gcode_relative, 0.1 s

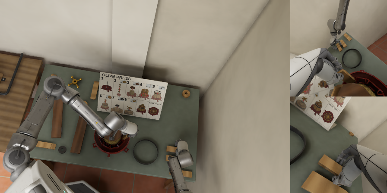R 718 -345 18, 0 0 -100, 90 44 0, 48, tips 13 19 134, 25 83 135, 7 83 135, -11 44 71. L 559 -55 216, 4 17 -99, -48 87 13, 5, tips 16 -37 134, 25 -57 135, 7 -59 135, -11 -47 60. Base. Camera 110 -270 1769, 41 16 -90, 56 -82 11

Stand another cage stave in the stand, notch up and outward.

T2 G91 G1 X1.7 Y6.7 Z-2.5 A-2.5 B0.5 C0.0 S0.0
